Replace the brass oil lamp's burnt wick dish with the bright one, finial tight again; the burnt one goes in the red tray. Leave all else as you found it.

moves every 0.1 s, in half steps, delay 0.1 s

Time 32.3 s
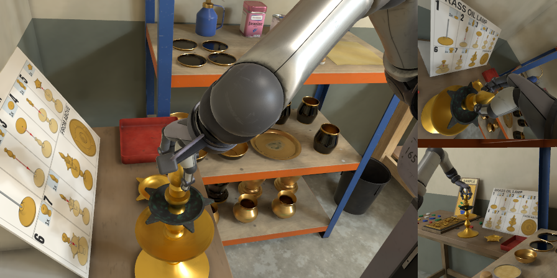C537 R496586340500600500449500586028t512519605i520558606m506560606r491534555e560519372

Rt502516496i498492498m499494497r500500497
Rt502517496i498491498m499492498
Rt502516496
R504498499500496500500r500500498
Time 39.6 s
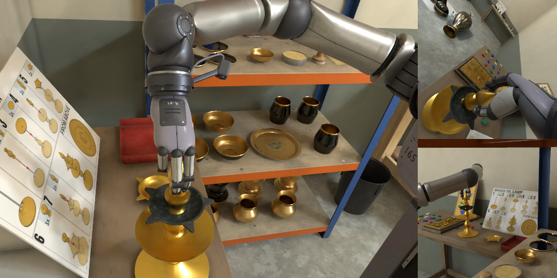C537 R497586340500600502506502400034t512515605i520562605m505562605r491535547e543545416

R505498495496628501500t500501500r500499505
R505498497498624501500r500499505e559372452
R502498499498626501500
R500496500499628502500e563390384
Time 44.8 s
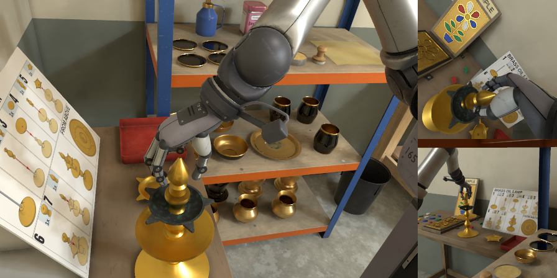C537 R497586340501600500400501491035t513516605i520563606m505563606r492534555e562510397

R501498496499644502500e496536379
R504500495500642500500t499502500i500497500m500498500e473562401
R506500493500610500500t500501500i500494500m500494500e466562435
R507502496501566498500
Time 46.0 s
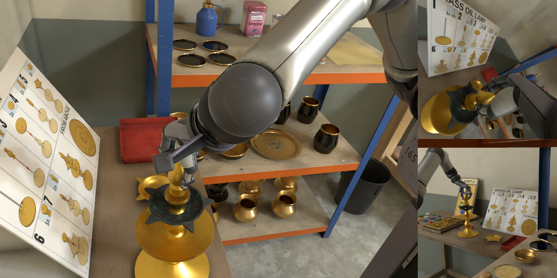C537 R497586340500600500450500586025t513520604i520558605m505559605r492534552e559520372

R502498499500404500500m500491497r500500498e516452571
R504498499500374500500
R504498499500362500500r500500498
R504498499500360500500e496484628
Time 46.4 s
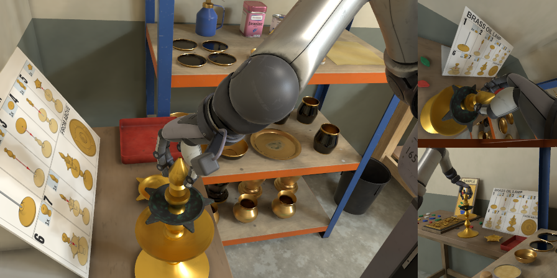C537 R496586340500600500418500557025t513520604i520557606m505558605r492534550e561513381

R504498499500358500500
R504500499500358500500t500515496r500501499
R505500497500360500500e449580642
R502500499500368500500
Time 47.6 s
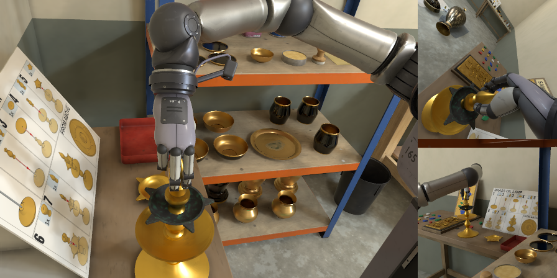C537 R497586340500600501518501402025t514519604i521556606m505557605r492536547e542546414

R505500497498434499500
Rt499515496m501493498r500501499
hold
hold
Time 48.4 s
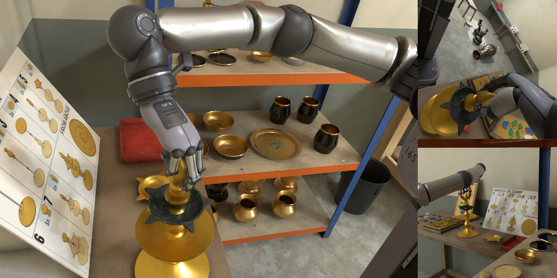C537 R497586340500600499563499422025t513519604i521556605m506557605r492537546e539549399

R503486497i498491497
R502484499
R502482499
R502484499
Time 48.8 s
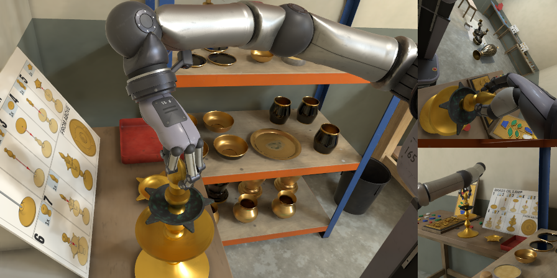C537 R497584340500600500563500422024t512520604i520556605m505558606r492537546e539549398

R502488499
hold
hold
hold
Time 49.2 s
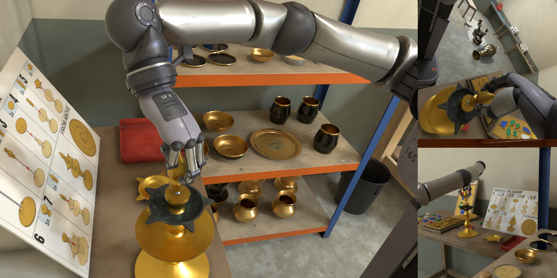C537 R497583340500600500563499422024t512520604i520556605m505558606r492537546e540548398

R495492505502506501500
R486488513502512501500t502519495
R470486525501524502500
R457486536499532502500
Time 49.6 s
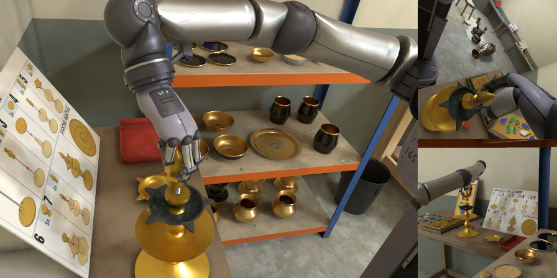C537 R495582341500600500560500420025t512520604i520556605m505558606r492537546e540548397

R444488547499540502500
R436492553500544500500
R433500554500544500500
R434510552500544500500
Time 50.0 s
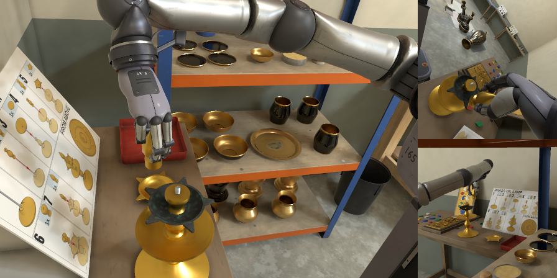C537 R485580349500600500540500408025t512520604i520556605m505558606r492537546e540547399

R439524548501544502500
R447542543501546502500
R460566533501546502500e497532557
R473588524499544502500
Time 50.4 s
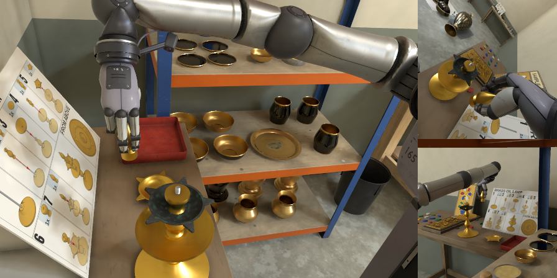C537 R475586357500600501514501401025t512520604i520556605m505558606r492537546e539550398

R486608513499542502500
R495620505499540502500t503519494i498490497
R502626501500540500500
R502630499500540500500
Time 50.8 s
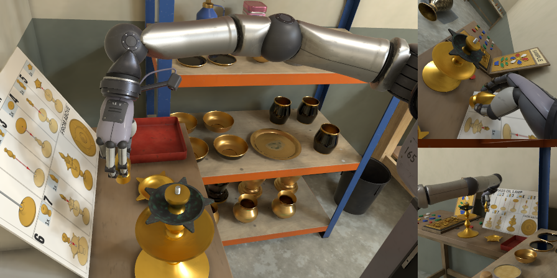C537 R472604360500600501489501401025t512520604i520556605m505558606r492537546e539557410

R504628499498538499500
R502620499498536501500
R502598499499528502500e505542512
R502574499499520502500
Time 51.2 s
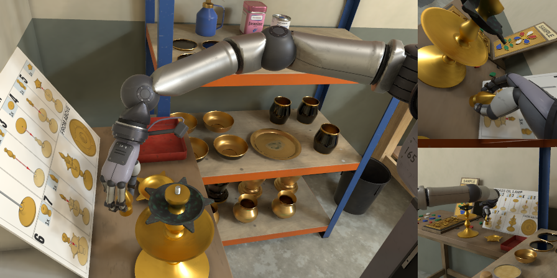C537 R472626360500600500468500405025t513520604i520556605m504558606r492537546e540564416

R502552499499514502500
R502540499
R502532499500506500500
R502528499500504500500t501514496i499492498m501492497
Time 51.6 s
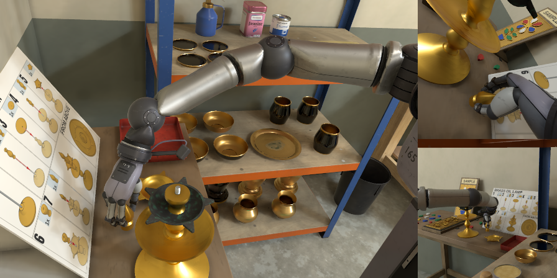C537 R472635360500600500460500408025t513520604i520556605m504558606r492537546e541569416

R502518499502504501500t500505499i500497499m500497499
R502508499502504501500t500499500i500501500m500501500
Rt500498500i500502500m499502500
Rt500497500i499504500m500504500
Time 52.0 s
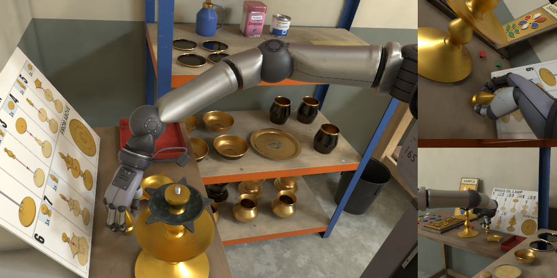C537 R472639360500600501458500409027t513518604i520557605m505559606r492537546e541571416

Rt500496500i500504500m500504500
Rt500492500i500510500m500509500r500499504
Rt500494500
Rm501505499r500499504
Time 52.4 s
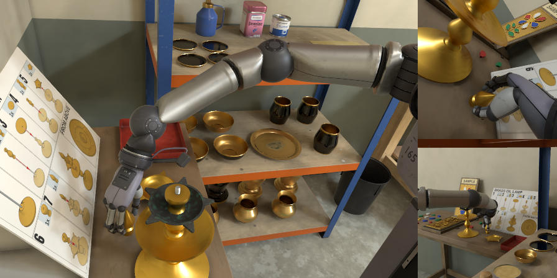C537 R472639360500600501458500409040t513512604i520565605m504565606r492536548e541571416

Rr500499505
R502486499
R502466499r500499504
R502444499
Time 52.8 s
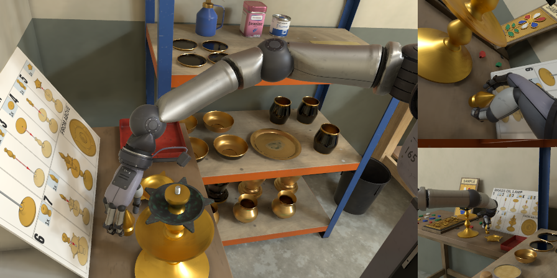C537 R472638360500600501458500409046t513510604i520569605m505568605r492535554e541570416

R502426499
R505410497497502503500t500497500i500503500m500503500
R507394496494504509500e514446539
R510380494489506516500e520442549
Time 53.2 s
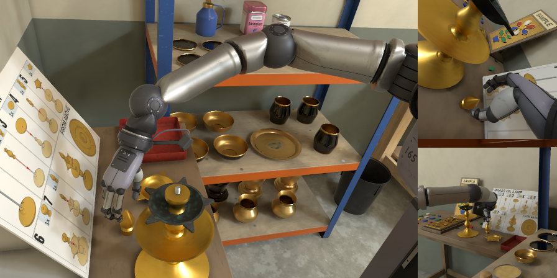C537 R472625360499600500457499410048t513509604i520570605m505570605r492534555e541564418

R512368495486508521500
R519362491485508525500
R531364484485510525500
R552380469485510525500
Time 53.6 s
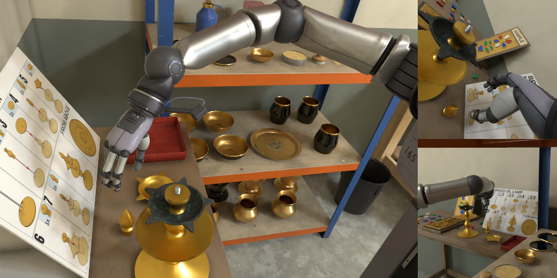C537 R473604359486599493454487412052t513507604i520571605m505571605r492534555e545553427

R576404450485510523500e545418533
R594434438486508521500e543414516
R599460434489506518500e540412497
R598480436491504512500e530428488
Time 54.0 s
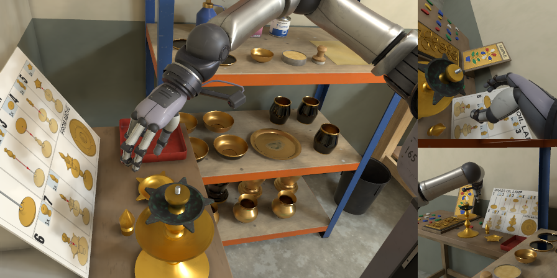C537 R485588351472595486452473417052t512507604i520571605m505571605r492534555e553539433

R584492444492502508500e516464494
R564496457494502507500e505494504
R536496475e500506506
hold
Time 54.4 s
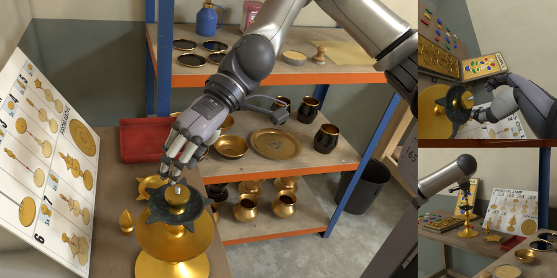C537 R498586342466593483452467419052t513507604i520571605m505571605r492534555e556530432

hold
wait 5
R501500496
hold
hold
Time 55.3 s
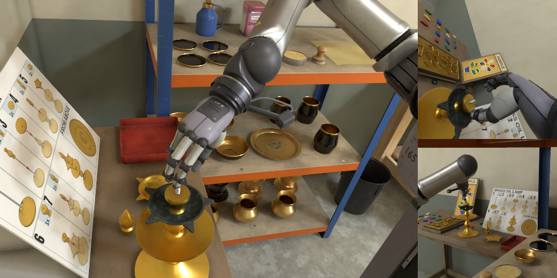C537 R499586341466592482452467419052t513507604i520571605m505571605r492534555e556531432

R501500498
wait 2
R499504498502500494500
R495508496506500487500
R489512493513500477500e495468457
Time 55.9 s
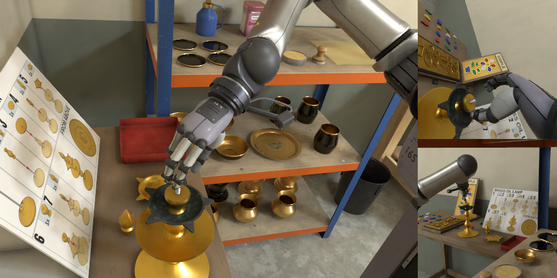C537 R499587341467593483451468419052t513507604i520571605m505571605r492534555e556531432

R486516492517500469500e484484454
R486524490521500462500
R489532489519500460500t500506500i500496500m500496500
R494536490516498465500t500513500i500488500m500488500
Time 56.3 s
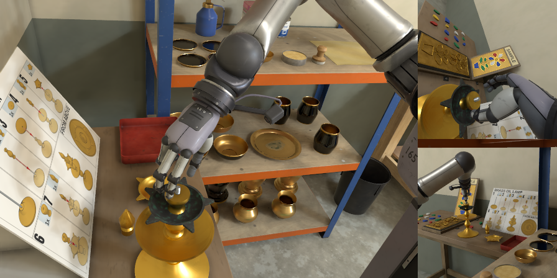C537 R497590341485599493447485417052t513507604i520571605m505571605r492534555e554528425

R498534493512498472500t500513500i500488500
R501522496t500502500i500499500m500499500
R501512498504500493500t501506499i499499499m500500499r500500499
Rt501507499m500500499r500500498
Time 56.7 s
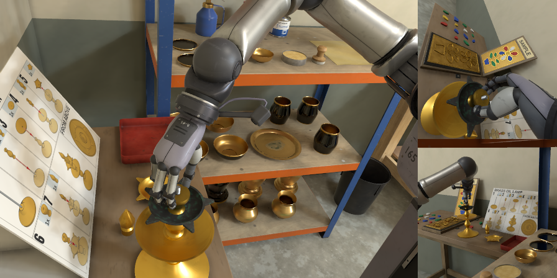C537 R497596340500600499446499416035t512516604i520563605m505563605r492534555e549533420

Rt501510498i500495499m500496499
Rt501510499i500496500m500496500r500500498
R501498496t501511498i500495500m500495500r500500498
Rt501512497i499494499m500495499r500500498
Rt502515497i499493499m500494499r500500498
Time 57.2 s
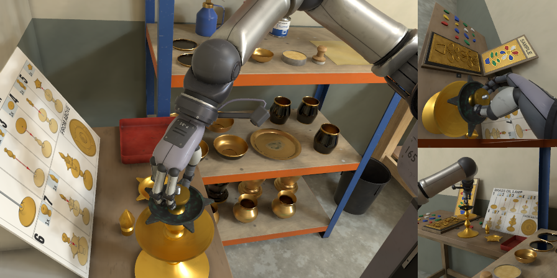C537 R496596340500600500446500416030t512518604i520561605m505561605r492534552e548534420

Rt502516497i499493499r500500498
Rt502517496m500493498
Rt502518496i499492499r500501498
Rt502519495i499491498m500493498
Rt503520495m499492498
Rt503521494i499490497m499492497r500501498
R503494497
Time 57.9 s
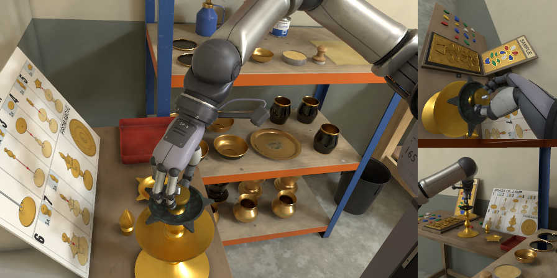C537 R496596340500600500446500416029t512518604i520560605m505560605r492535549e548534420

R503486497
R503476497
R501470496
R501464496
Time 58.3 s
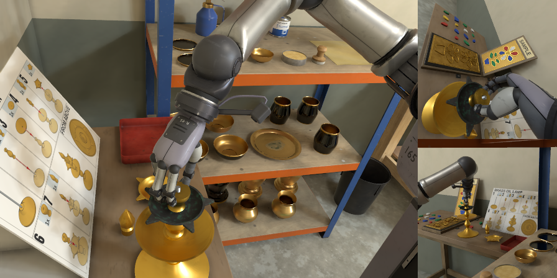C537 R496594340500600500446500416029t512518604i520560605m504560604r492536547e549533420

R501456496
R501450496
R501450496
R501460496
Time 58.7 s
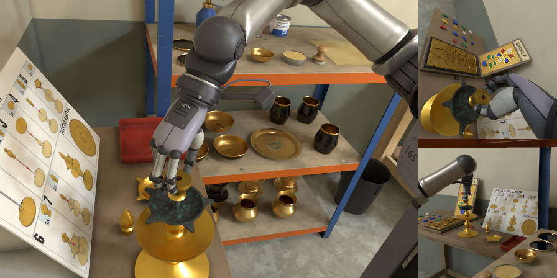C537 R497587340500600500446500416029t513518604i520560605m504559604r492536547e550531420

R501474498
hold
R502496499t500514497i499493499m501495499
hold
